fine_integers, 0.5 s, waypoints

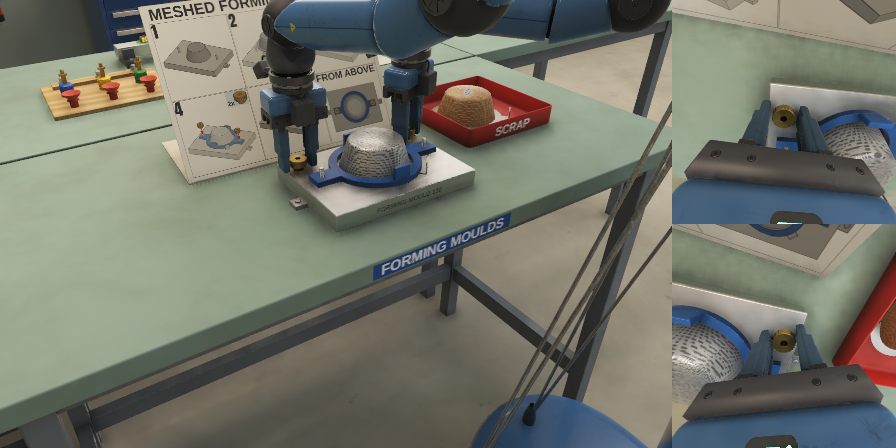R 471 -146 45, 0 0 -100, -9 -100 0, 34. L 579 50 47, 0 0 -100, -55 -84 0, 38. Base. Camera 87 752 478, 43 -72 -55, -86 -50 -2
47066,-14623,4457,31376,-1412,-30,3428,57947,4970,4652,30079,-8979,-18,3784,0,0,0

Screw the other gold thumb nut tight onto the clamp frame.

47087,-14623,4630,31378,-1412,-18,145,57913,5006,4815,30080,-8978,-20,0,-9,-2,5
